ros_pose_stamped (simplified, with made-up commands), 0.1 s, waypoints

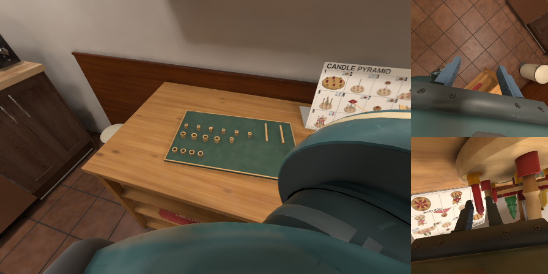R -16 -723 83, 87 -25 -42, 28 96 0, 25. L 485 273 343, 12 40 -91, 96 -27 0, 70. Base. Head -34 46. Camera 96 -46 558, 57 -39 -72, -56 -83 0
right_pose: {position: {x: -0.0163, y: -0.7230, z: 0.0834}, orientation: {x: 0.122, y: 0.835, z: -0.075, w: 0.531}}
right_gripper: {position: 0.0249}
left_pose: {position: {x: 0.4853, y: 0.2732, z: 0.3429}, orientation: {x: -0.779, y: -0.590, z: -0.170, w: 0.127}}
left_gripper: {position: 0.0696}
base: {forward: 0.0000, left: 0.0000, turn_left: 0.000}
head: {pan: -0.599, tilt: 0.801}

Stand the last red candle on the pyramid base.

right_pose: {position: {x: -0.0162, y: -0.7231, z: 0.0840}, orientation: {x: 0.120, y: 0.834, z: -0.079, w: 0.532}}
left_pose: {position: {x: 0.4852, y: 0.2733, z: 0.3431}, orientation: {x: -0.777, y: -0.590, z: -0.173, w: 0.130}}
base: {forward: -0.0001, left: -0.0001, turn_left: 0.000}
head: {pan: -0.591, tilt: 0.801}
